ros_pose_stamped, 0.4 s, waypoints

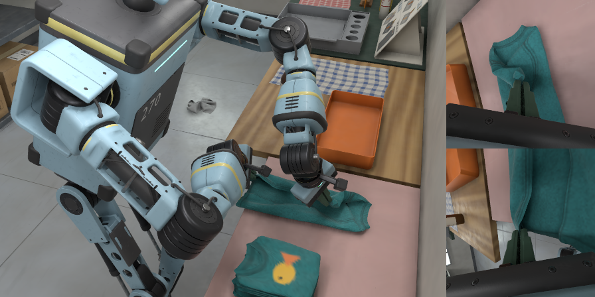R 317 100 835, 16 65 -74, 18 -76 -63, 2. L 533 44 858, 33 41 -85, -42 -74 -52, 3. Base. Camera 599 -904 1703, -28 75 -60, 94 35 0
right_pose: {position: {x: 0.3170, y: 0.1004, z: 0.8352}, orientation: {x: -0.932, y: -0.056, z: -0.105, w: 0.342}}
right_gripper: {position: 0.0024}
left_pose: {position: {x: 0.5328, y: 0.0440, z: 0.8584}, orientation: {x: -0.928, y: 0.256, z: -0.108, w: 0.249}}
left_gripper: {position: 0.0030}
base: {forward: 0.0000, left: 0.0000, turn_left: 0.000}

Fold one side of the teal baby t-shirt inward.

right_pose: {position: {x: 0.3170, y: 0.1003, z: 0.8351}, orientation: {x: -0.932, y: -0.056, z: -0.105, w: 0.342}}
right_gripper: {position: 0.0000}
left_pose: {position: {x: 0.5327, y: 0.0411, z: 0.8613}, orientation: {x: -0.928, y: 0.256, z: -0.108, w: 0.249}}
left_gripper: {position: 0.0272}
base: {forward: -0.0001, left: -0.0002, turn_left: 0.000}
